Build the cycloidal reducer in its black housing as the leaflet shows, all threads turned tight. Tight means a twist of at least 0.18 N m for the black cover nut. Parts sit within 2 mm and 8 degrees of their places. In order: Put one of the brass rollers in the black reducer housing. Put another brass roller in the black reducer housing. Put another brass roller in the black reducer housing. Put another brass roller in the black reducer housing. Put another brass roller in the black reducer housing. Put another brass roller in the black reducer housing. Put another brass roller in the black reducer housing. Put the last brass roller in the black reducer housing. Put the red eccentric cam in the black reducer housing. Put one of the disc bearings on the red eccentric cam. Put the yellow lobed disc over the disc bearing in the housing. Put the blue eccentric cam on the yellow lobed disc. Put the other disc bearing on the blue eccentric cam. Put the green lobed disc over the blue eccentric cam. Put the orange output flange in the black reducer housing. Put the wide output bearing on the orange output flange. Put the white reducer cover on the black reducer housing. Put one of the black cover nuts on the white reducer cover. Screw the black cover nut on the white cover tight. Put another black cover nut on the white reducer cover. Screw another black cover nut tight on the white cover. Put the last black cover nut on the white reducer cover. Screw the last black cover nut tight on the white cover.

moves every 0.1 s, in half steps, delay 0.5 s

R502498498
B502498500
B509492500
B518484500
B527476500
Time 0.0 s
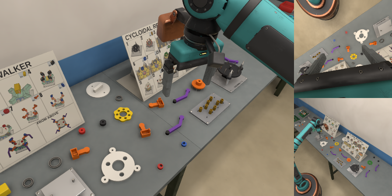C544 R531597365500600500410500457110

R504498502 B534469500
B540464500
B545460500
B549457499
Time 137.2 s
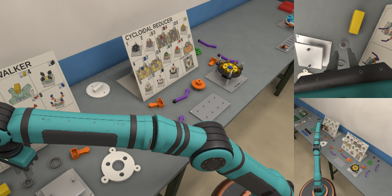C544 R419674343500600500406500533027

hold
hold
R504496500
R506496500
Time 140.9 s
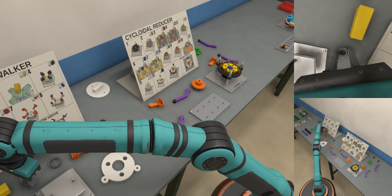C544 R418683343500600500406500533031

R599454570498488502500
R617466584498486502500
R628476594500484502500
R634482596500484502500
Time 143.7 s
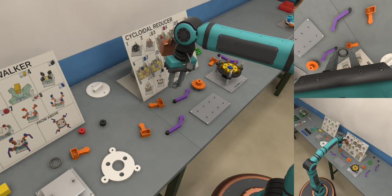C544 R547653440493600493409491461031

R636486600500480502500
R634486598502480502500
R634486598502482502500
R632488598502482502500
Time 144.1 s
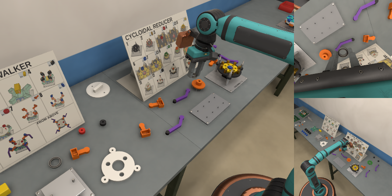C544 R565652454492599492414489451031

R626496594500484502500
R616504588500486502500
R601518576500488502500
R583530561502490502500
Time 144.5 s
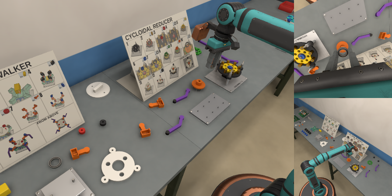C544 R590650472491599491421487440031

R557548543502492500500
R536562527
R518566514
R508558504500498500500
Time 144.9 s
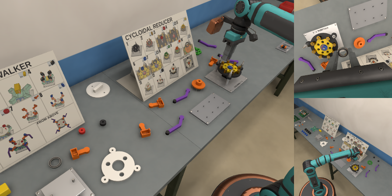C544 R607650485490599490426486434031

R504538500
hold
hold
hold
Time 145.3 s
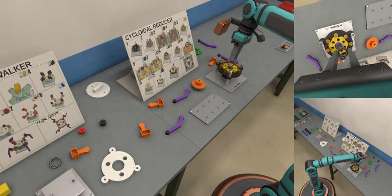C544 R617659493490599490429486431031

hold
hold
hold
R498498496
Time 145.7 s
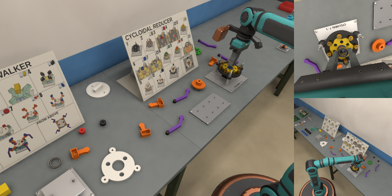C544 R617664493490599490429486431031

R496498496
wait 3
R502504500496500506500
R502512500490500510500
R502514500490500510500
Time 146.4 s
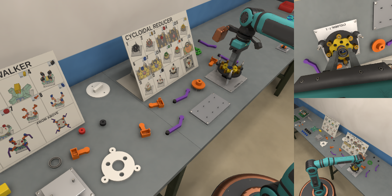C544 R617665493490599490429486431031

R500512498
R498506496
R496502492
R494500492502500500500
R494500492504500496500
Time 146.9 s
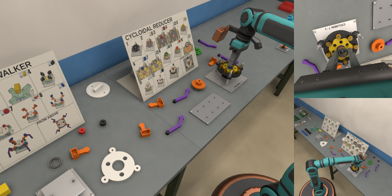C544 R617666493486598486430480431031

R496500494508500492500
R496502494512500488500
R496502494514500486500
R498502496514500486500
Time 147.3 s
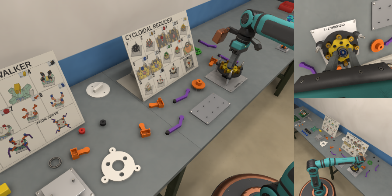C544 R617667492485598485430479431031

R498504496512500488500
R500506498510500490500
R500506498508500492500
R500506498506500494500
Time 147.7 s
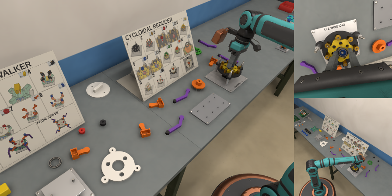C544 R617668492490599490429486430031

hold
hold
hold
hold
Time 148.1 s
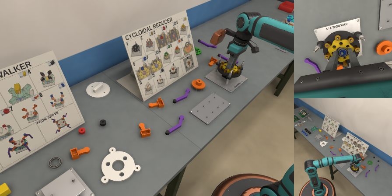C544 R616668492498600498429497430031

R500500498500500500510
R500500498500500500508
hold
hold
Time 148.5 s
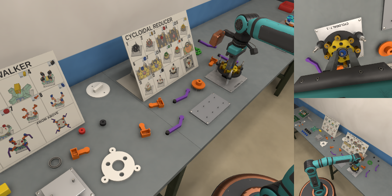C544 R616669492500600500429500430031

hold
hold
hold
hold
hold
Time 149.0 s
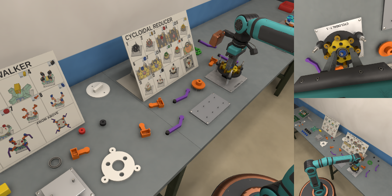C544 R616669492500600500429500430039

hold
hold
hold
hold
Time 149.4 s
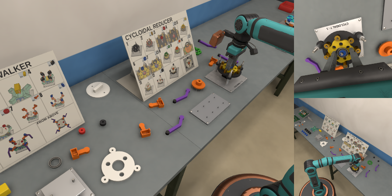C544 R616669492500600500429500430039

hold
hold
hold
hold
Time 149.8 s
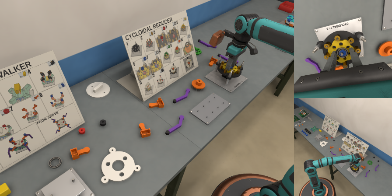C544 R616669492500600500429500430039

hold
hold
R502480498
R502460498
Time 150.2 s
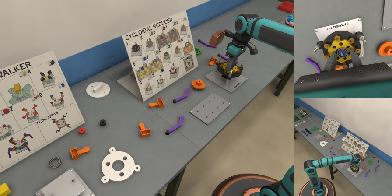C544 R616669492500600500429500430039

R502434500
R500420504
R498424522
R497438544
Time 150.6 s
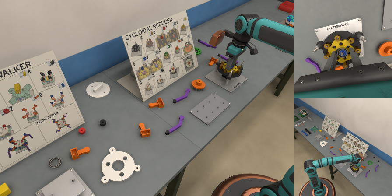C544 R616669492500600500429500430039

R497464576500498500500
R494486604500496500500
R490508626500494500500
R482522636500494500500
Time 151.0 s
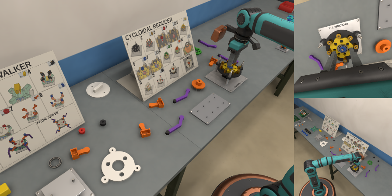C544 R617659493500600500429500430039

R470528635500494500500
R456530629502494500500
R438530619502494500500
R422530609
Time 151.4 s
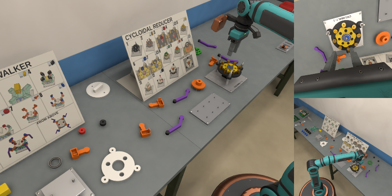C544 R615654508499600500430499429039

R406534600502494500500
R396538592
R403548578500494500500
R417556565
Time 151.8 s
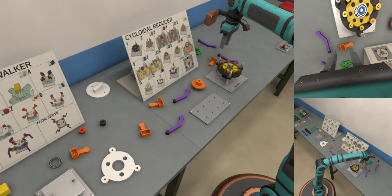C544 R610658528499600499432499427039

R443558543
R468552523502498500500
R486534510
hold
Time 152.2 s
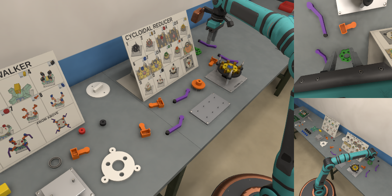C544 R595664545500600500434500425039

hold
hold
hold
R500502498500500500540
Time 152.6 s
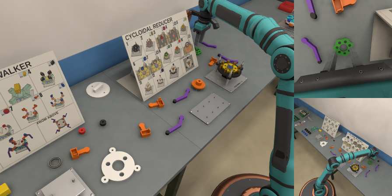C544 R586674552500600500436500424039

R500506498500500500540
R500516498500500500540
R500524498500500500530
R500532498
